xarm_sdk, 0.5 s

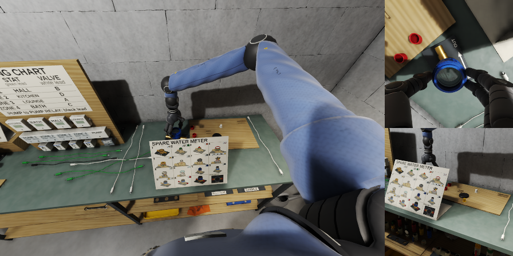R 808 -95 110, 0 1 -100, -58 81 1, 72, tips 0 -48 176, 15 46 178, -15 47 178. Base. Head -16 46. Camera 136 -27 832, 66 -19 -72, -28 -96 0
arm.set_servo_cartesian([808.0, -94.8, 109.9, 179.7, 0.1, -144.3])
arm.set_gripper_position(402)
arm.move_thumb(0.0, -48.1, 176.2)
arm.move_index(15.2, 46.2, 177.9)
arm.move_middle(-15.2, 46.8, 178.0)
base.move(0.0, 0.0, 0.0)
head.move(-16.0, 46.0)

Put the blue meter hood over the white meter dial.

arm.set_servo_cartesian([807.6, -94.3, 102.3, 180.0, 0.4, -144.3])
arm.set_gripper_position(318)
arm.move_thumb(0.0, -36.9, 174.6)
arm.move_index(15.2, 38.2, 177.6)
arm.move_middle(-15.2, 37.6, 177.0)
head.move(-15.9, 46.0)
